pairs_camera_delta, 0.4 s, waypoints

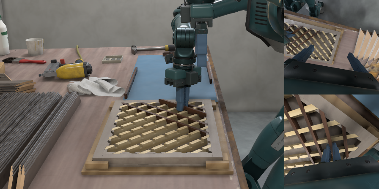R 121 36 1434, -1 96 26, 76 -16 63, 8. L 135 -92 1092, 4 95 31, -8 31 -95, 110. Base. Camera 516, -4 -95 -30

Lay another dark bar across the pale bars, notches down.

R: position x=+0 y=+9 z=+2 rotation rx=+2.5 ry=+0.9 rz=-3.3 grip=-8 | L: position x=+0 y=+0 z=+0 | base forward=+0 left=+0 turn_left=+0.0
